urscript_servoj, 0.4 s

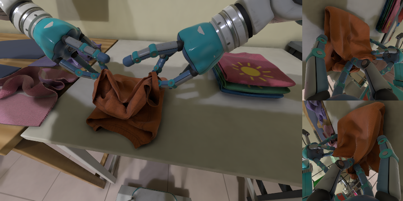R joints 52 36 -62 112 -104 48 43, 365 35 103, -3 77 -64, -86 -34 -37, 0, tips 0 -3 123, 75 0 122, 0 10 123, -75 0 122. L joints 44 69 -59 116 -69 44 3, 375 163 99, -3 -76 -65, 85 -36 39, 0, tips 0 4 124, 76 0 122, 0 -9 124, -83 0 119. Torso joints 410. Base. Head 9 46. Camera 157 12 243, 69 10 -72, 15 -99 0
servoj([0.9132, 0.6324, -1.0792, 1.9563, -1.8227, 0.8341, 0.7419]) # right
rq_move(255) # right
set_thumb([0.000, -0.003, 0.123]) # right
set_index([0.075, 0.000, 0.122]) # right
set_middle([0.000, 0.010, 0.123]) # right
set_ring([-0.075, 0.000, 0.122]) # right
servoj([0.7714, 1.1997, -1.0252, 2.0289, -1.2018, 0.7739, 0.0438]) # left
rq_move(255) # left
set_thumb([0.000, 0.004, 0.124]) # left
set_index([0.076, 0.000, 0.122]) # left
set_middle([0.000, -0.009, 0.124]) # left
set_ring([-0.083, 0.000, 0.119]) # left
set_torso([0.410])
set_base([0.000, 0.000, 0.0000])
set_head([0.1508, 0.7986])

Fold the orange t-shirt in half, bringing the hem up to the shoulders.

servoj([0.9148, 0.6455, -1.0867, 1.9651, -1.8137, 0.8272, 0.6677]) # right
set_thumb([0.000, 0.019, 0.107]) # right
set_middle([0.000, -0.021, 0.099]) # right
servoj([0.7752, 1.1750, -1.0330, 2.0489, -1.2510, 0.7582, 0.0095]) # left
set_thumb([0.000, -0.019, 0.107]) # left
set_middle([0.000, 0.025, 0.097]) # left
set_ring([-0.085, 0.000, 0.117]) # left
set_base([0.000, 0.000, -0.0003])
